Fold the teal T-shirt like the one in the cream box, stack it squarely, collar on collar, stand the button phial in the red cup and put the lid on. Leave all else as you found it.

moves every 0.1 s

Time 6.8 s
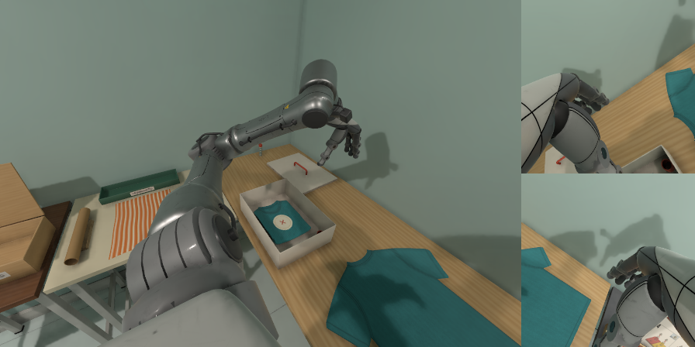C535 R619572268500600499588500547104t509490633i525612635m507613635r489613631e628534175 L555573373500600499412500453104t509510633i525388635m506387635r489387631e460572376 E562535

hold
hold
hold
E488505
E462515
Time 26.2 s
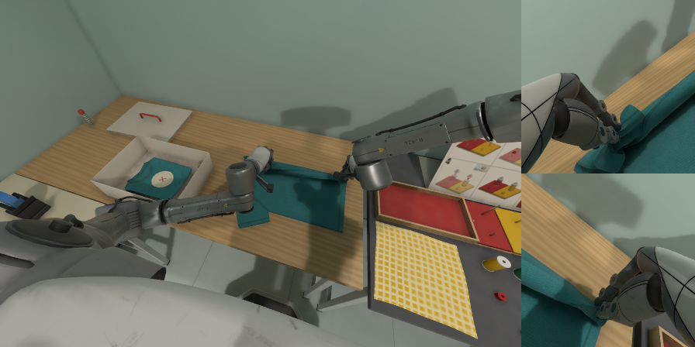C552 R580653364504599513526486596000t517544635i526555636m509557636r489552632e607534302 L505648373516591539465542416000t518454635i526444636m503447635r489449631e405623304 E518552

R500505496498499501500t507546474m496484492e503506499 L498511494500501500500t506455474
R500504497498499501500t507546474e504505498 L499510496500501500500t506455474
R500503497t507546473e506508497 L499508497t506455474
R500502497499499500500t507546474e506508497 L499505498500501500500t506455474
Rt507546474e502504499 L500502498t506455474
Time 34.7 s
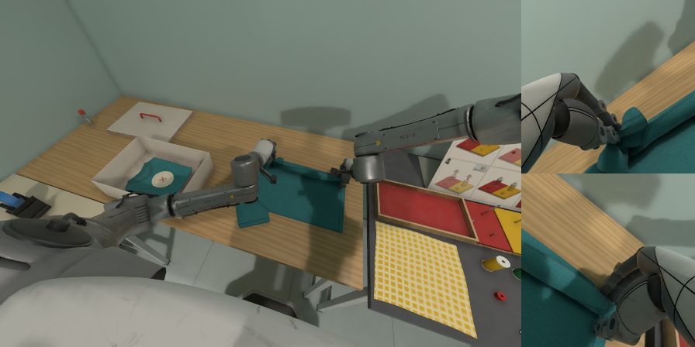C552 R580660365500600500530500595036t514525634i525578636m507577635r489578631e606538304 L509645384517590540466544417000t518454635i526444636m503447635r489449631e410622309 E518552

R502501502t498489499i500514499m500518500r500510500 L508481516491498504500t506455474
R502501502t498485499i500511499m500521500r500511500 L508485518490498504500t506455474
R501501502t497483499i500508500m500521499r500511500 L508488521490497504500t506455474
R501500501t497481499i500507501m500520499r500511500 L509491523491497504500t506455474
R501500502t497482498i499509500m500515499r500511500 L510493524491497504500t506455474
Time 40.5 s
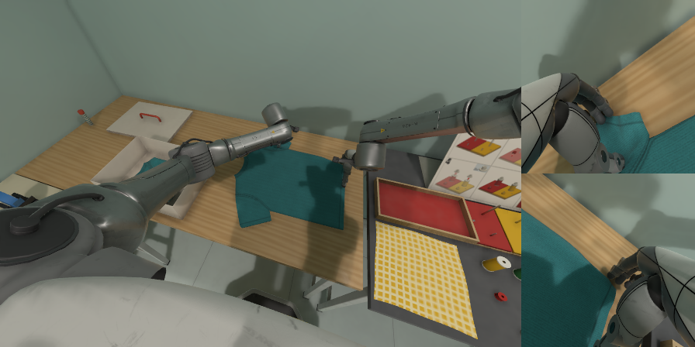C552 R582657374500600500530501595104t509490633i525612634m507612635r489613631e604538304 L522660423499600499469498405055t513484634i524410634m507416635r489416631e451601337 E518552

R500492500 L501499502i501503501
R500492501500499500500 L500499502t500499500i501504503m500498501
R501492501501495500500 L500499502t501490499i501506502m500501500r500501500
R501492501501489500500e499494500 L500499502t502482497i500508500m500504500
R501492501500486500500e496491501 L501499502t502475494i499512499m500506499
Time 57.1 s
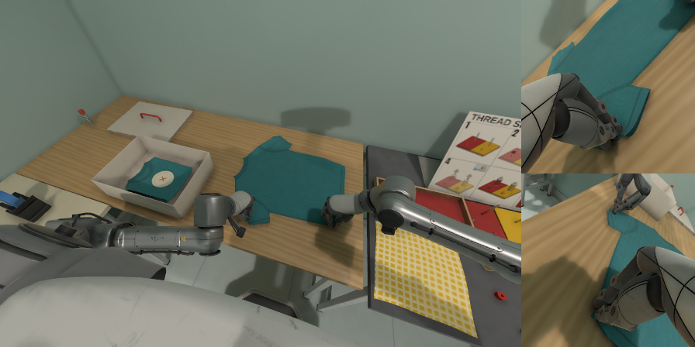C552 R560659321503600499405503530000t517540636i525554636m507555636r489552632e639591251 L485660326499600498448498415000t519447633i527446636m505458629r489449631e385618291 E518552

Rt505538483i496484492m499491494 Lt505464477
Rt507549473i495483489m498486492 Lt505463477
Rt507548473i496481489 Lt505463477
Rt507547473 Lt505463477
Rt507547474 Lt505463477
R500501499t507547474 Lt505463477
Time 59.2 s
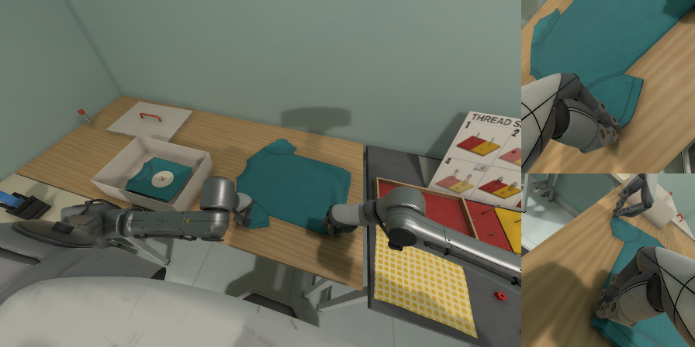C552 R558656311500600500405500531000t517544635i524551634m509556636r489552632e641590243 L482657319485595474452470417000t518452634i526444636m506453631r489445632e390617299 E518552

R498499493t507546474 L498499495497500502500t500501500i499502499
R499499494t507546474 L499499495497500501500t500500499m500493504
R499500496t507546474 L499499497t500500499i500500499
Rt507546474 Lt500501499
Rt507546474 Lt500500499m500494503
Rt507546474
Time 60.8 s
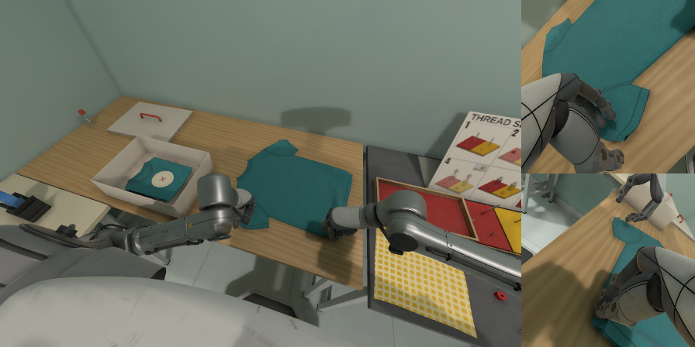C552 R557657309500600500405500531000t517544635i524551634m509556636r489552632e641591242 L483651320488597479451476416043t514479633i526420636m506421636r489421632e398629286 E518552

Rt507546474 L502498504505501497500m501500500
Rt507546474 L502498504505501497500
Rt507546474 L502498503505501497500
Rt507546474 L503499503505501498500t500499501i499501500
Rt507546474 L502499502504501498500
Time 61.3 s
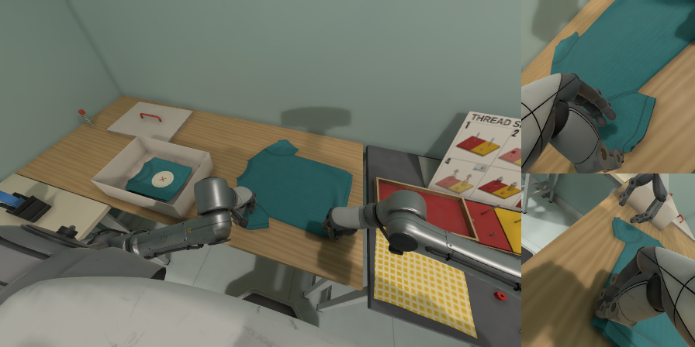C552 R557657309500600500405500531000t517544635i524551634m509556636r489552632e641591242 L484651323492599488449485415042t514478634i525421636m507421636r489421632e397629284 E518552

Rt507546474 L502499502503501498500
Rt507546474 L501499501502501498500t500499500
Rt507546474 L501500501
Rt507546474 L500500500
Rt507546474
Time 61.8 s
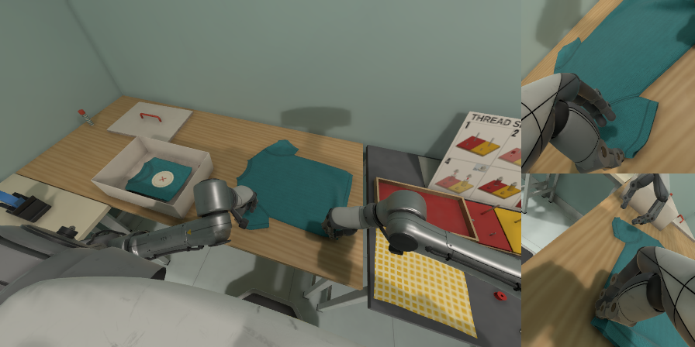C552 R557657309500600500405500531000t517544635i524551634m509556636r489552632e641591242 L485651324494599491447489416040t514477634i525421636m507421636r489421632e396629283 E518552

Rt507546474
Rt507546474
Rt507546474 L500499499501501500500
Rt507546474 L500499499501503500500
Rt507546474 L500499498500506499500
Rt507546474 L499499498500508499500
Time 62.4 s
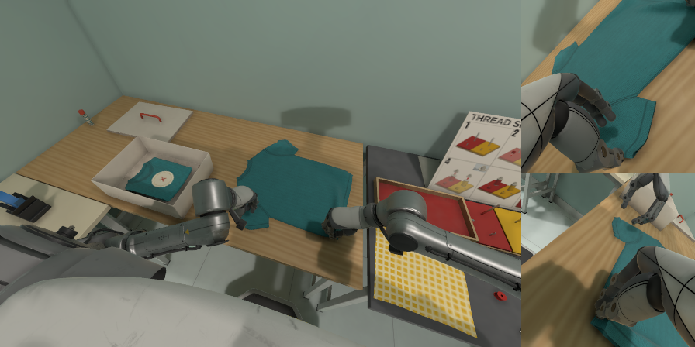C552 R557657309500600500405500531000t517544635i524551634m509556636r489552632e641591242 L485651323495599492442490419040t514477634i525421636m507421636r489421632e394628284 E518552

Rt507546474 L499500498500509499500
Rt507546474 L500500498500511499500e493496501
Rt507546474 L500500498500512499500e498502494
Rt507546474 L500500498501513499500e501505489
Rt507546474 L500500498501515499500e499502491
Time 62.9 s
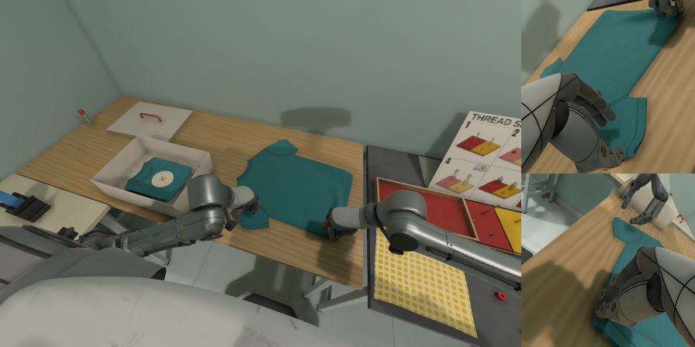C552 R557656309500600500405500531000t517544635i524551634m509556636r489552632e641591242 L486651323494600494426491434040t514477634i525421636m507421636r489421632e392627282 E518552

Rt507546474 L499500497500516499500
Rt507546474 L500500497500516499500
Rt507546474 L500500498501517499500
Rt507546474 L500501498500518499500
Rt507546474 L499501497500519499500
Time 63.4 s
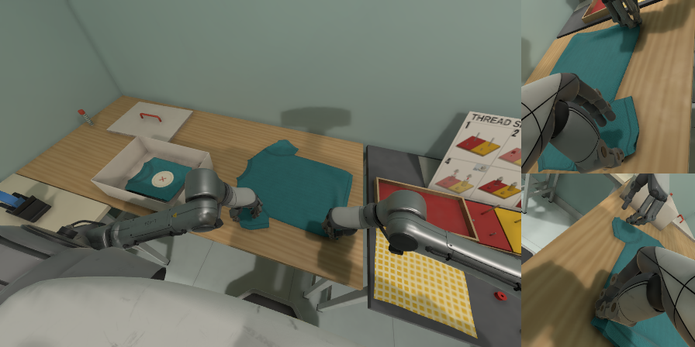C552 R557657309500600500405500531000t517544635i524551634m509556636r489552632e641591242 L486651322493600496410492457040t514477634i525421636m507421636r489421632e386621286 E518552

Rt507546474 L499501498500519498500e489483515
Rt507546474 L500502498500520498500
Rt507546474 L500502498500520499500
Rt507546474 L500502498500520499500
R500499499t507546474 L500502498500520498500
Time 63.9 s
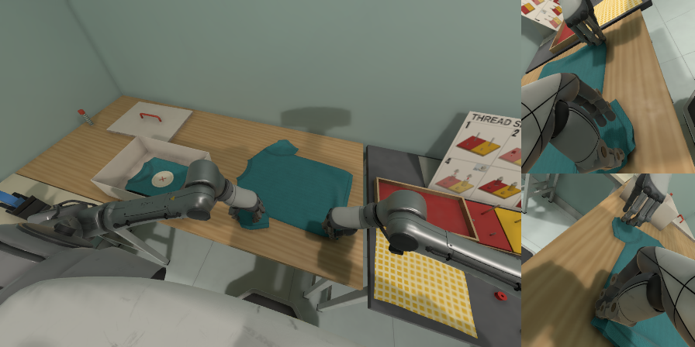C552 R557657309500600500405500531000t517544635i524551634m509556636r489552632e642591242 L486653321495600499400495497040t514477634i525421636m507421636r489421632e381612295 E518552

Rt507546474 L500502498500519498500
Rt507546474 L500502498500519499500
Rt507546474 L500503498500519499500
Rt507546474 L500503498500514499500
Rt507546474 L500503498500507499500
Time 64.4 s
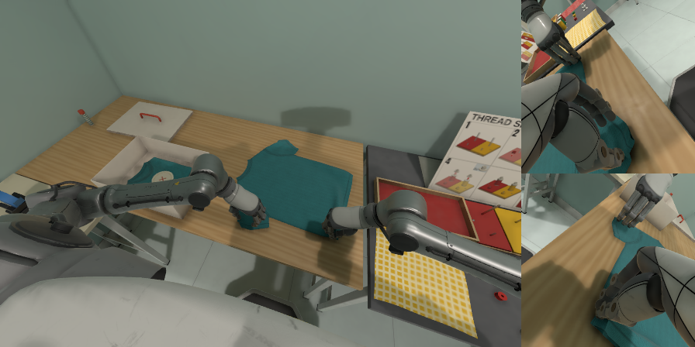C552 R557657309500600500405500531000t517544635i524551634m509556636r489552632e641591241 L486655320497600501404497527040t514477634i525421636m507421636r489421632e381604304 E518552

Rt507546474 L500505498499503500500
Rt507546474 L500506499
Rt507546474 L501506499500501500500
Rt507546474 L500506499
Rt507546474 L500505499500501499500
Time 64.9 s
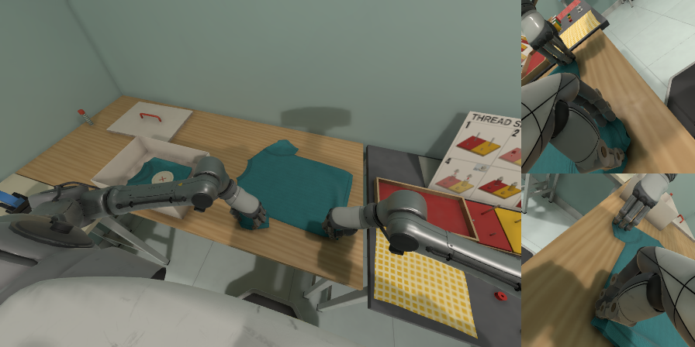C552 R557656309500600500405500531000t517544635i524551634m509556636r489552632e642591242 L486658320497600501404497529040t514477634i525421636m507421636r489421632e382605304 E518552

Rt507546474 L500505498
Rt507546474 L500504498
Rt507546474 L500503499
Rt507546474 L500503499500501500500
Rt507546474
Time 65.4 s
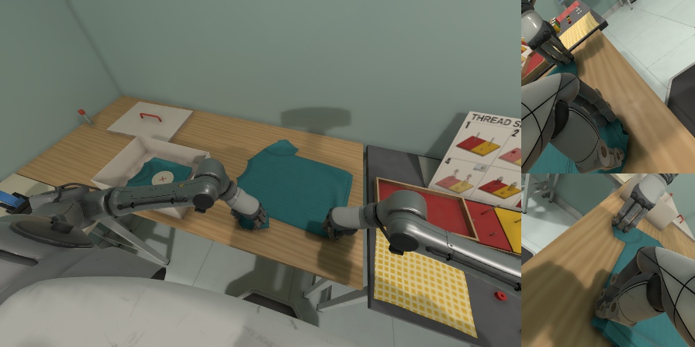C552 R557656309500600500405500531000t517544635i524551634m509556636r489552632e642591242 L487659320498600500405498530039t514477634i525422636m507421635r489421632e382606304 E518552

Rt507546474 Li500499500
Rt507546474
Rt507546474 Li501498500
Rt507546474 Lm500499500
Rt507546474 Lt500498500i500501500m500502500r500502500
Rt507546474 Lt501495500i500504500m500505500r500506500
Rt507546474
Rt507546474 Lt501495500i500504500m500505500r500506500
Rt507546474 Lt501495500i500504500m500505500r500506500
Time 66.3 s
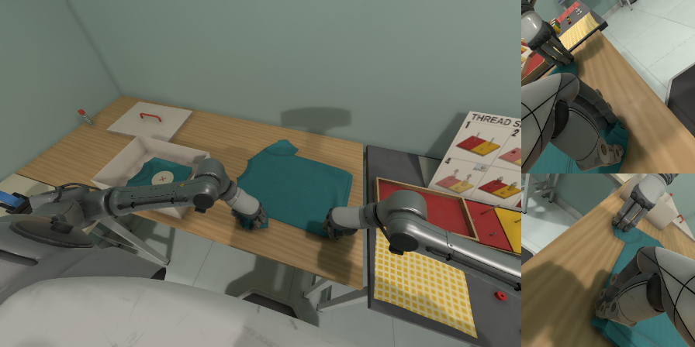C552 R557656309500600500405500531000t517544635i524551634m509556636r489552632e641591242 L487660320499600500405499531030t515472634i525426635m507427635r489427632e382606304 E518552

Rt507546474 Li500504500m500505500r500506500
Rt507546474 Lt501496500i500504500m500505500r500506500
Rt507546474 Lt501496500i500504500m500505500r500506500
Rt507546474 Lt501495500i500504500m500505500r500506500
Rt507546474 Lt501495500i500504500m500505500r500506500
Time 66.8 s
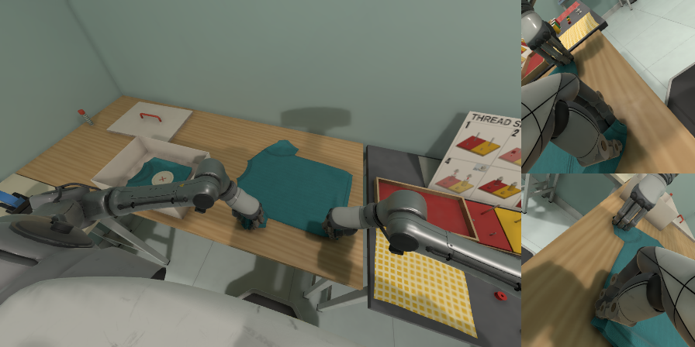C552 R557656309500600500405500531000t517544635i524551634m509556636r489552632e641591242 L487660320499600500405498531017t516466634i525432635m507434635r489437632e382606304 E518552

Rt507546474 Lt501495500i500504500m500505500r500506500
Rt507546474 Lt501495500i500503500m500505500r500506500
Rt507546474 Lt501495500i500503500m500505500r500506499
Rt507546474 Lt501495500i500503501m500505500r500506499
Rt507546474 Lt501495500i500503501m500505500
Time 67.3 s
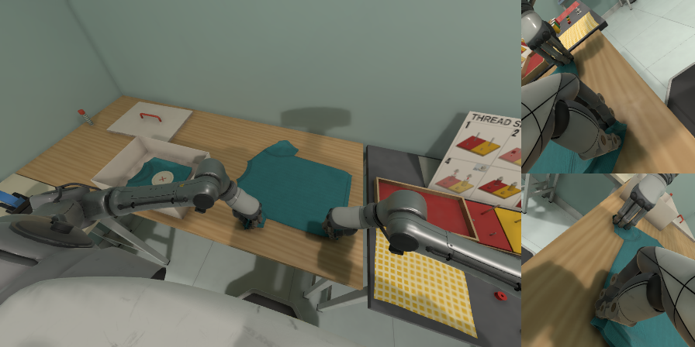C552 R557656309500600500405500531000t517544635i524551634m509556636r489552632e641591242 L487660320498600500405498531004t517459635i525437635m507441635r489446631e382606304 E518552

Rt507546474 Lt501495500i500504500m500505500r500503500
Rt507546474 Lt501493500i500506500m500506500
Rt507546474 Lm500502499
Rt507546474 Lt501496499i500507500
Rt507546474 Li500508498
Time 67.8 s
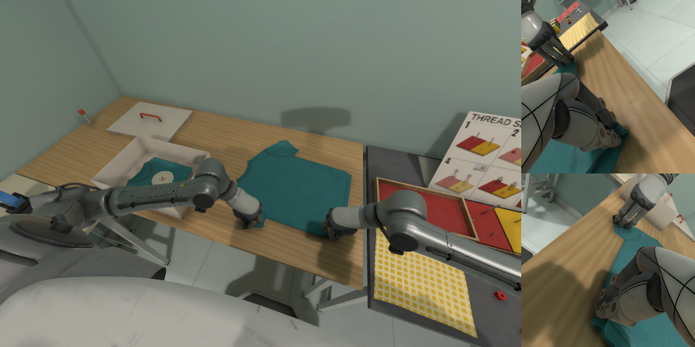C552 R557657309500600500405500531000t517544635i524551634m509556636r489552632e641591242 L487659320498600501405498531001t517459636i525442637m507442636r489448632e382606304 E518552

Rt507546474 Lt503478493i498511496m499508497
Rt507546474 L498502499t505462483i495517491m499513494
Rt507546474 Lt507450473i493524487m498516492
Rt507546474 Lt507451473
Rt507546474 Lt507452473
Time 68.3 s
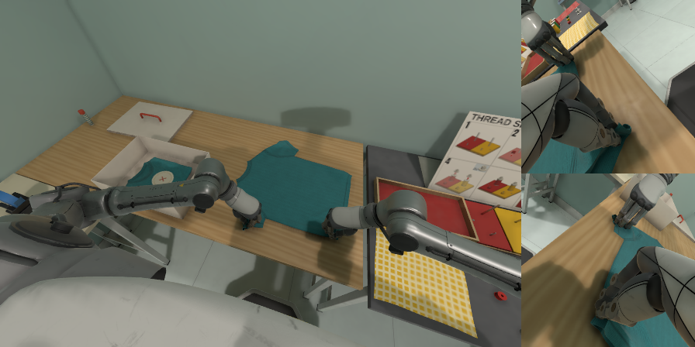C552 R557656309500600500405500531000t517544635i524551634m509556636r489552632e642591242 L487659320498600501405498531000t517457636i524442636m506443636r489448632e382606304 E518552

Rt507546474 Lt507452473
Rt507546474 Lt507453473
Rt507546474 Lt507453473
Rt507546474 Lt507453473
Rt507546474 Lt507453473
Rt507546474 Lt507453473
Rt507546474 Lt507453473
Rt507546474 Lt507453473
Rt507546474 Lt507453473
Rt507546474 Lt507453473
Rt507546474 Lt507453473
Rt507546474 Lt507453473
Rt507546474 Lt507453473
Rt507546474 Lt507453473
Rt507546474 Lt507453473
Rt507546474 Lt507453473
Rt507546474 Lt507453473
Rt507546474 Lt507453473
Rt507546474 Lt507453473
Rt507546474 Lt507453473
Rt507546474 Lt507453473
Rt507546474 Lt507453473
Rt507546474 Lt507453473
Rt507546474 L498501498t507453473
R499500498t507546474 L498499496t507453473
R499500497t507546474 L497498495t507453473
R499499496t507546474 L497497495t507453473
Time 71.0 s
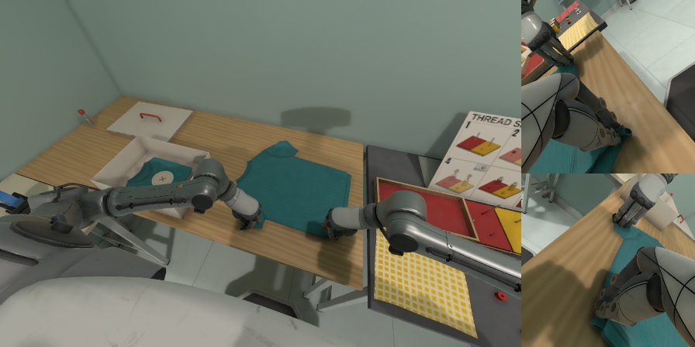C552 R557657308500600500405500531000t517544635i524551634m509556636r489552632e642591241 L486659319498600500405498531000t517456636i526442636m506443636r489448632e381605303 E518552

R499499496t507546474 L497496494t507453473
R498500497t507546474 L497496493t507453473
R498500496t507546474 L497497493500500499500t507453473
R498500496t507546474 L497498493t507453473
R499500496t507546474 L496499492t507453473
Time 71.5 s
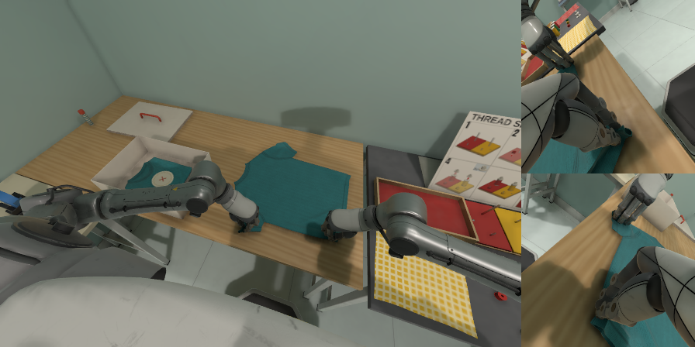C552 R556657307500600500405500531000t517544635i524551634m509556636r489552632e642591240 L485658316499600500405499531000t517456636i526442636m506443636r489448632e379605301 E518552

R499500496t507546474 L496499492t507453473
R499500496t507546474 L496498492t507453473
R498500496t507546474 L497498492500500499500t507453473e497502493
R498500496t507546474 L497499492t507453473
R499500497t507546474 L497500492t507453473
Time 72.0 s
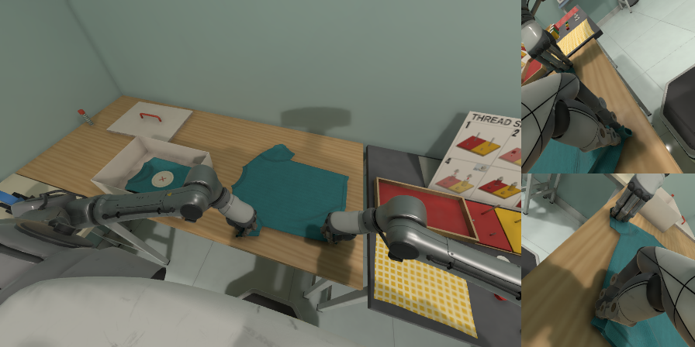C552 R556657305500600500405500531000t517544635i524551634m509556636r489552632e642592239 L483657312500600500405500531000t517456636i526442636m506443636r489448632e377605298 E518552

R499500497t507546474 L497499494t507453473
Rt507546474 L497499495t507453473
Rt507546474 L498500495499500500500t507453473
Rt507546474 Lt507453473
Rt507546474 L499500498t507453473
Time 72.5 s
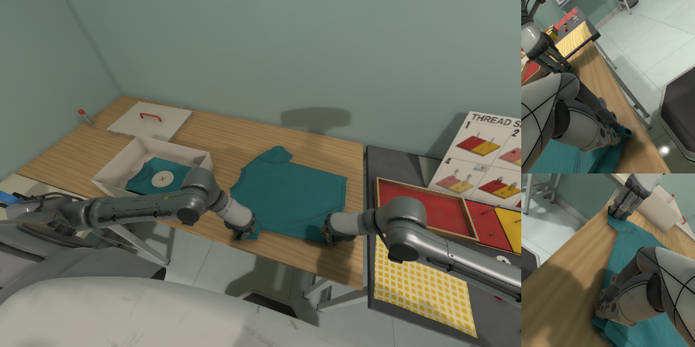C552 R555657305500600500405500531000t517544635i524551634m509556636r489552632e641592239 L482657310500600500405500531000t517456636i526442636m506443636r489448632e376604296 E518552

Rt507546474 L499499499t507453473
R500499498t507546474 Lt507453473
Rt507546474 Lt507453473
R500500499t507546474 Lt507453473
Rt507546474 Lt507453473
Rt507546474 Lt507453473
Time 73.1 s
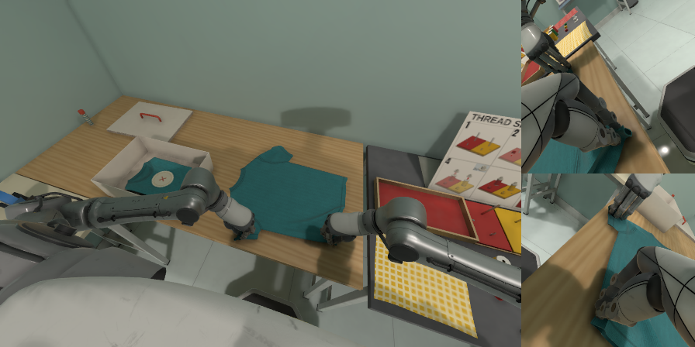C552 R555657305500600500405500531000t517544635i524551634m509557636r489552632e641592239 L482657310500600500405500531000t517456636i526442636m506443636r489448632e375604296 E518552

Rt507546474 Lt507453473
R500499498t507546474 Lt507453473
R499499496t507546474 Lt507453473
R499499495t507546474 Lt507453473
R498499494t507546474 Lt507453473
R498499493t507546474 L500499499t507453473
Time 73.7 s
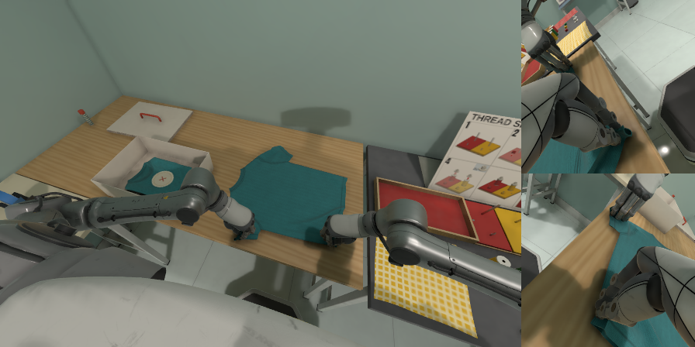C552 R555657303500600500405500531000t517544635i524551634m509557636r489552632e642592238 L482657310500600500405500531000t517456636i526442636m506443636r489448632e375604296 E518552

R498500492t507546474 L500498499t507453473
R499500493t507546474 L500497499t507453473
R499499493t507546474 L500497500t507453473
R499499493t507546474 L500497500t507453473
R499500494t507546474 L499496500t507453473
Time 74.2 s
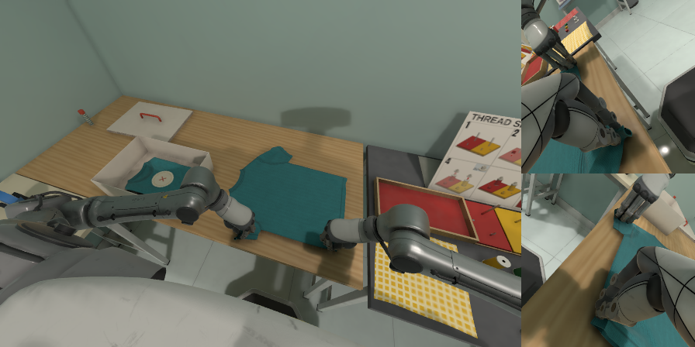C552 R554657299500600500405500531000t517544635i524551634m509557636r489552632e642593235 L482656310500600500405500531000t517456636i526442636m506443636r489448632e375604297 E518552

R499500496t507546474 L499495500t507453473
R499498498t507546474 L500493500t507453473
R500497499t507546474 L501491501t507453473
R501495501t507546474 L502488504t507453473
R501492502t507546474 L502485506t507453473
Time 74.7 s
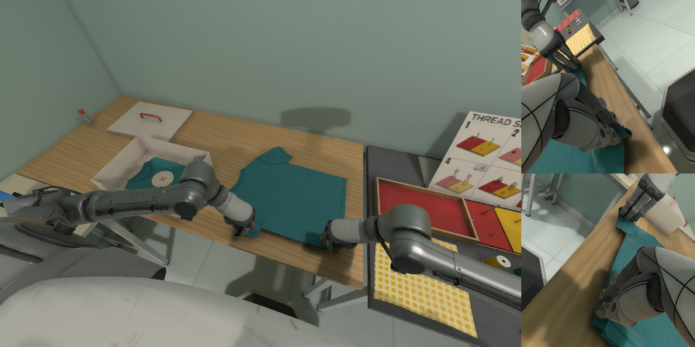C552 R554656299500600500405500531000t517544635i524551634m509556636r489552632e642592235 L483652311500600500405500531000t517456636i526442636m506443636r489448632e376602299 E518552

R502490503t507546474 L503482509t507453473e507507502
R502490504t507546474 L504481510t507453473e514521494
R502490505499500500500t507546474 L505481511t507453473e513515502
R502489506498500501500t507546474 L505481513499500501500t507453473e511500515
R503489508498500501500t507546474 L506480517498500501500t507453473
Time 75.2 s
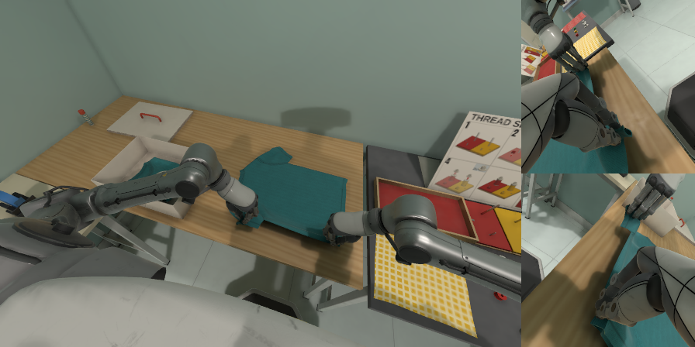C552 R555651302499600498405500531000t517544635i524551634m509556636r489552632e643589238 L485642318500600499405500531000t517456636i526442636m506443636r489448632e380606301 E518552

R504489511498500501500t507546474 L507481520497500501500t507453473
R505491512497500501500t507546474 L508484521497500501500t507453473
R505492512497500501500t507546474 L508487522497500501500t507453473
R505494512496500501500t507546474 L508490521496500501500t507453473
R504495512494500501500t507546474 L508492521495500501500t507453473
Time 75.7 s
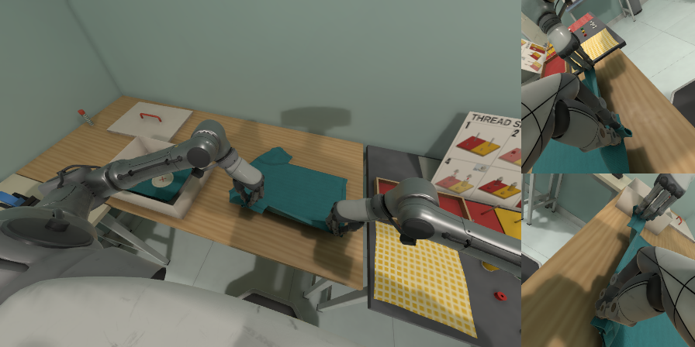C552 R558647308498600493405500531000t517544635i524551634m509556636r489552632e644584244 L489635328498600493405500531000t517456636i526442636m506443636r489448632e386601313 E518552

R504495513494500502500t507546474 L508493521495500502500t507453473
R505496513494500502500t507546474 L508495522494500502500t507453473
R505498513494500502500t507546474 L508497522494500502500t507453473
R505499513494500502500t507546474 L508500523493500502500t507453473
R505501513493500502500t507546474 L508504524492499503500t507453473
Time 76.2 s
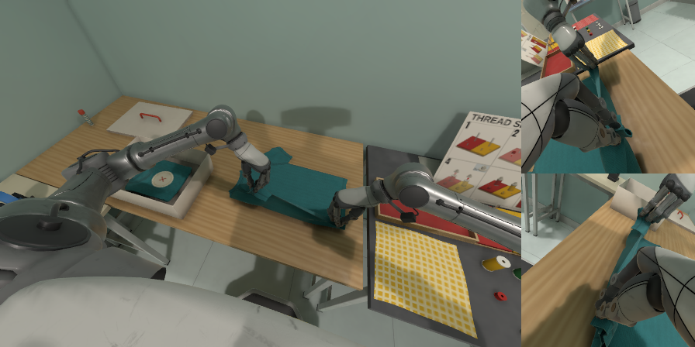C552 R560646315493598480405500530000t517544635i524551634m509556636r489552632e642581252 L493634341494598479405500531000t517456636i526442636m506443636r489448632e395598323 E518552

R505503512493500502500t507546474 L509508525492499503500t507453473
R505505511493500502500t507546474 L509511524492500503500t507453473
R504506511493500502500t507546474 L508512521492500502500t507453473
R504506509493500502500t507546474 L506512518493500502500t507453473
R503505507494500501500t507546474 L505512516494500503500t507453473
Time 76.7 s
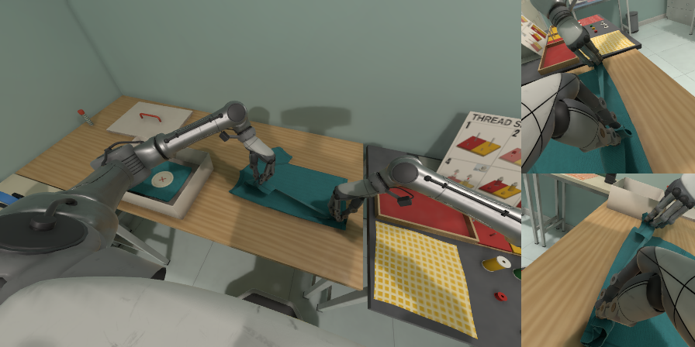C552 R562649320490594468405500530000t517544635i524551634m509557636r489552632e638583259 L497640352490593465405501530000t517456636i526442636m506443636r489448632e408599330 E518552

R502505506495500501500t507546474 L505513513494500503500t507453473
R502505505496500501500t507546474 L504513511495500502500t507453473
R502505504496500501500t507546474 L503513510496500501500t507453473
R501505503496500501500t507546474 L503512508496500501500t507453473
R501505503497500501500t507546474 L502512506496500502500t507453473
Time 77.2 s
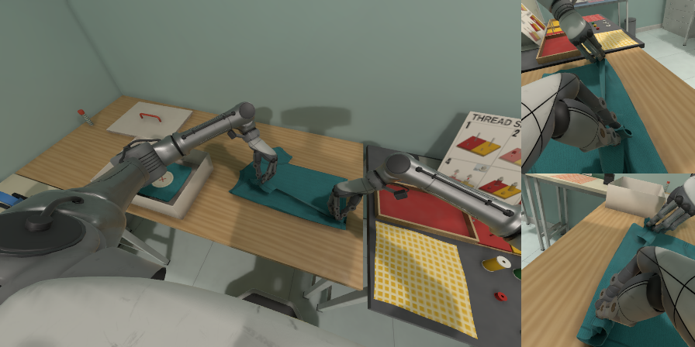C552 R563652323487591460405500530000t517544635i524551634m509557636r489552632e635585264 L499647358486588455405501530000t517456636i526442636m506443636r489448632e417600333 E518552

R501504502497500501500t507546474 L502511505497500502500t507453473
R501504501497500501500t507546474 L501510505497500502500t507453473
R500503501t507546474 L501509503497500501500t507453473
R500503501498500500500t507546474 L501508502t507453473
R500502500498500500500t507546474e496500507 L500506502499500501500t507453473
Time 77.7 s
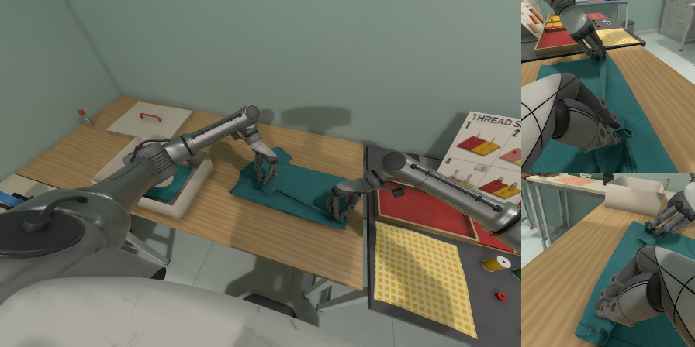C552 R564654324486588456405500530000t517544635i524551634m509557636r489552632e632587266 L500653360484585450405500530000t517456636i526442636m506443636r489448632e424601334 E518552

Rt507546474e498499505 Lt507453473
Rt507546474 L500500499t507453473
Rt507546474 Lt507453473
Rt507546474 Lt507453473
Rt507546474 Lt507453473
Rt507546474 Lt507453473
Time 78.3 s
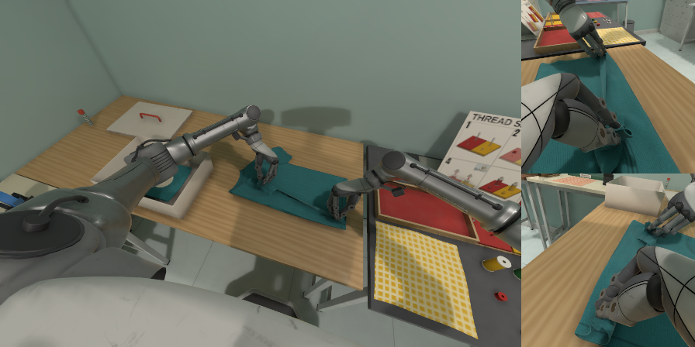C552 R564654324486588455405500530000t517544635i524551635m509557636r489551632e632586267 L500653360484585449405500531000t517456636i526442636m506443636r489449631e425601335 E518552

R500498499t507546474 L499497499t507453473
R500497498499500501500t507546474 L499493499t507453473
R499495498t507546474 L499490498t507453473
R499495497499500500500t507546474 L499489497t507453473
R499494496499500500500t507546474 L499489496t507453473
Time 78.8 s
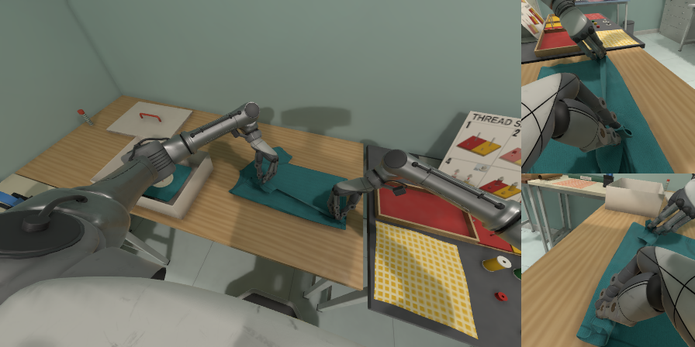C552 R564653324485588454405500530000t517544635i524551635m509557636r489551632e633586266 L500649360484585450405500531000t517456636i526442636m506443636r489449631e423600335 E518552

R499494496498500500500t507546474 L498488495t507453473
R498493496t507546474 L497487494t507453473
R498493495498500501500t507546474 L497486493t507453473
R498494493498500501500t507546474 L497486491t507453473
R498495492498500501500t507546474 L497487490t507453473
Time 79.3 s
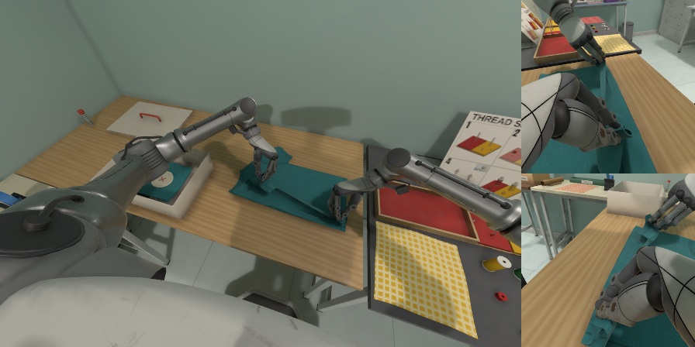C552 R563649321484586451405500530000t517544635i524551635m509557636r489551632e634585266 L499643356484585450405500531000t517456636i526442636m506443636r489449631e419598334 E518552

R498495492t507546474 L496488488t507453473
R497495492498500500500t507546474 L496488487t507453473
R496496489t507546474 L495488484t507453473
R496497487t507546474 L493488480t507453473
R495497484t507546474 L492489475t507453473
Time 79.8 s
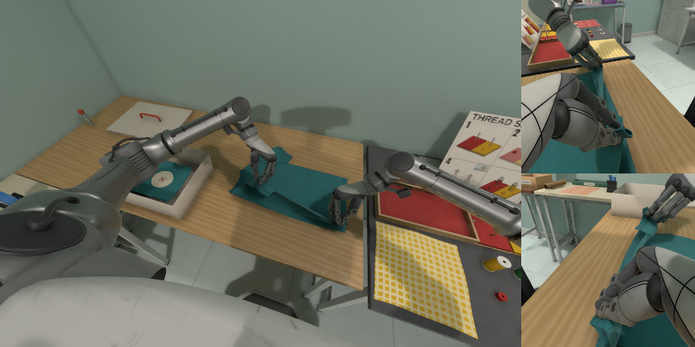C552 R561648316484585449405500530000t517544635i524551635m509557636r489551632e635584263 L496637348484585450405500531000t517456636i526442636m506443636r489449631e412598332 E518552

R495497483t507546474 L491490472t507453473
R495498483t507546474 L490492471t507453473
R495498483t507546474 L489494470t507453473
R495500484t507546474e504498493 L490497470t507453473
R495501484501500500500t507546474e504498493 L490501470500500499500t507453473
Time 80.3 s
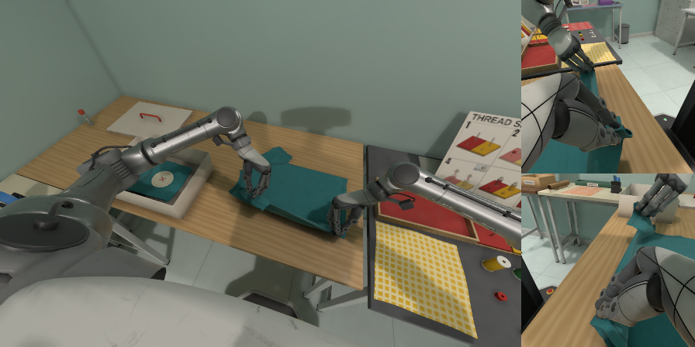C552 R558647308484585450405500530000t517544635i524551635m509557636r489552632e638584258 L491634333484585450405500531000t517456636i526442636m506443636r489449631e401599326 E518552

R495503485502500500500t507546474 L489505470501500499500t507453473
R495505485t507546474 L489508470t507453473
R496506486502500500500t507546474 L490509472501500500500t507453473
R496506488502500499500t507546474 L491510475502500499500t507453473
R497507489503500499500t507546474 L493513477503500499500t507453473
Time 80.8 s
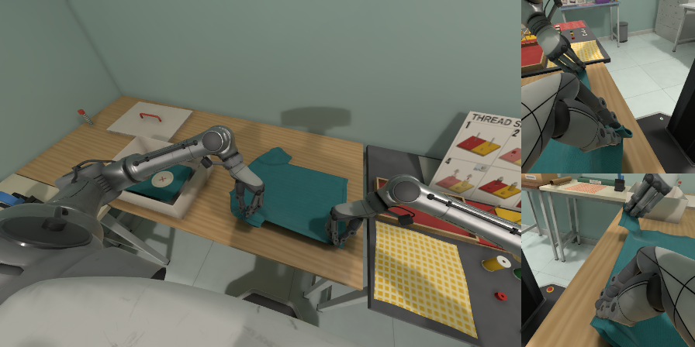C552 R556650301485587452405500530000t517544635i524551635m509557636r489551632e640584254 L487638320485587453405500530000t517456636i526442636m506443636r489449631e392602318 E518552

R497507490505500498500t507546474 L493517478504500499500t507453473
R498506492505500498500t507546474 L494515482504500498500t507453473
R498503494t507546474 L496511488503500499500t507453473
R500499499496500502500t507546474 L500501499497500501500t507453473
R502495506489500504500t507546474 L503490510489500504500t507453473
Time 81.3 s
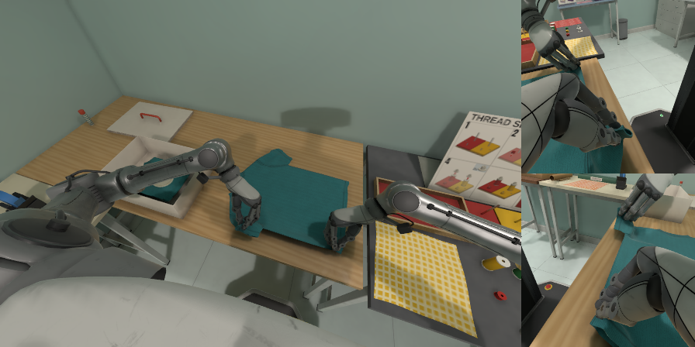C552 R556652299485587453405500531000t517544635i524551635m509557636r489551632e641585252 L485644314485587454405500530000t517456636i526442636m506443636r489449631e388605312 E518552

R503492511485500505500t507546474 L506483519485500505500t507453473
R504491512484500505500t507546474 L507481523484500505500t507453473
R504491511487500504500t507546474 L508483524487500504500t507453473
R503493510490500503500t507546474 L508486523490500503500t507453473
R503495510492500502500t507546474 L507490523491500503500t507453473
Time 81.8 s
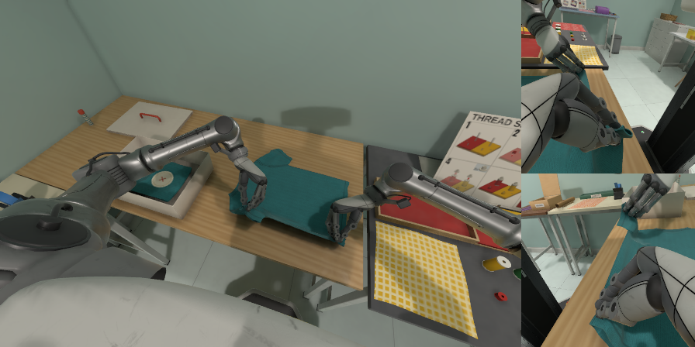C552 R557648304478572434405500531000t517544635i524551635m509557636r489551632e636587260 L488635325479572434405500530000t517456636i526442636m506443636r489449631e399601323 E518552

R503496510492500502500t507546474 L508493524492500503500t507453473
R503498511493500502500t507546474 L509497525494500502500t507453473
R503501511495500502500t507546474 L509501525495500502500t507453473
R503502510496500501500t507546474e491501514 L508505524496500502500t507453473
R503502508496499501500t507546474 L508507523497500502500t507453473
